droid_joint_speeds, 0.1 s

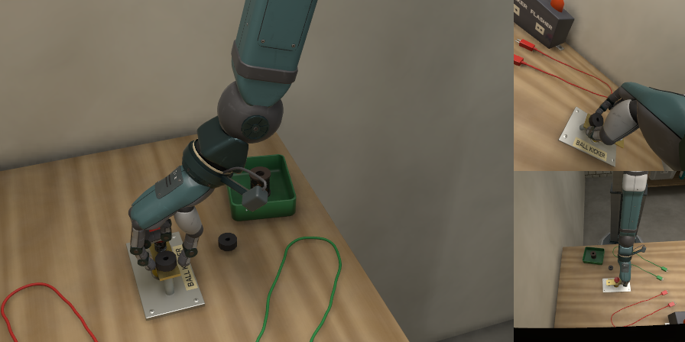R joints -3 75 91 -23 0, 634 40 928, 0 0 -100, 100 4 0, 16, tips 15 26 124, 15 69 125, 6 45 65. Torso joints 936. Base. Camera 595 694 1567, -10 -79 -61, -99 12 -1

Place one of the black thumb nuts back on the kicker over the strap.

[0.05, -0.01, 0.01, 0.01, 0.00, 0.82, 0.000, 0.000, 0.000, 0.000, 0.000, 0.000, 0.000, 0.000, 0.010, 0.000, 0.000, 0.000, 0.00]
